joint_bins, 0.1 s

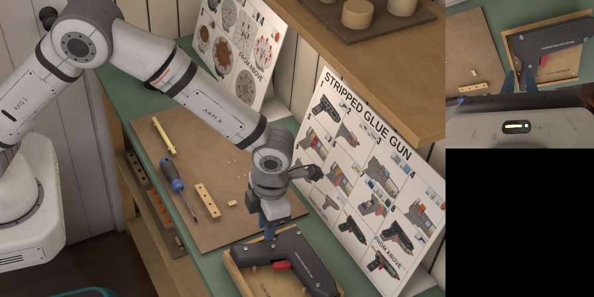R joints 26 36 94 0 50 152, 578 -248 96, 0 0 -100, 4 -100 0, 22. Torso joints 520. Base. Camera 290 -936 1035, 20 69 -69, 96 -27 0

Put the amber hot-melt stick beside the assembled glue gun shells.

123 124 136 128 124 94 50 128 128 128 128
